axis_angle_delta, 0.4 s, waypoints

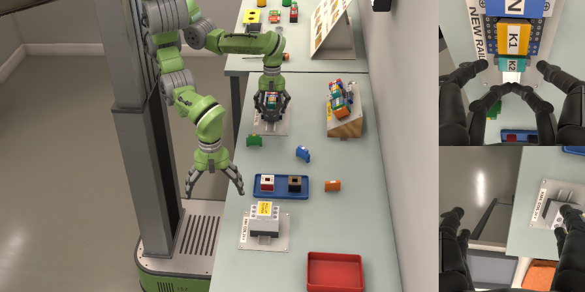R 241 -493 145, 0 0 -100, 98 19 0, 126, tips 18 -74 147, 18 74 147, -18 74 147, -18 -74 147. L 357 20 54, -1 -14 -99, 100 3 -2, 65, tips 19 41 146, 18 -41 147, -18 -5 145, -18 5 146. Base. Camera 487 -1551 1142, -16 77 -62, 99 15 -7

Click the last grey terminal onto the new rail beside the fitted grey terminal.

right position: 0.0 0.0 0.0; index: 0.0 0.0 0.0; middle: 0.0 0.0 0.0; ring: 0.0 0.0 0.0
left position: 0.0 0.1 0.9; gripper: 6.3; thumb: 0.0 -0.1 0.0; index: 0.0 0.1 0.0; middle: 0.0 3.8 -2.9; ring: 0.0 -3.8 -2.9
base: 0.0 0.0 0.0
